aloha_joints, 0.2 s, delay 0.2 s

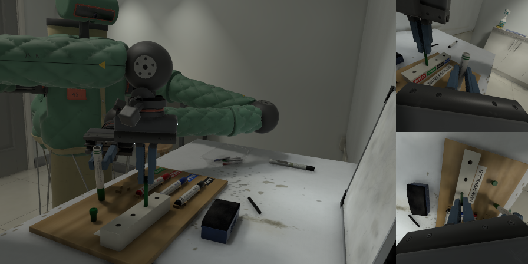R joints 97 24 -92 90 96 -90 90, 829 5 105, 0 0 -100, -41 -91 0, 7. L joints 78 35 -90 129 3 -68 -96, 724 -64 106, 87 -43 -24, -44 -90 0, 15. Torso joints 454. Base. Camera 1359 -172 320, -86 46 -22, 46 89 5
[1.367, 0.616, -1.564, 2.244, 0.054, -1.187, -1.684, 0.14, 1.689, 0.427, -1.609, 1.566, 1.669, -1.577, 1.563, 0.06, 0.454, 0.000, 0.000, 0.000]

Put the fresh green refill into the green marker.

[1.367, 0.616, -1.565, 2.244, 0.053, -1.187, -1.684, 0.00, 1.778, 0.423, -1.565, 1.537, 1.754, -1.663, 1.553, 0.07, 0.455, 0.000, 0.000, 0.000]
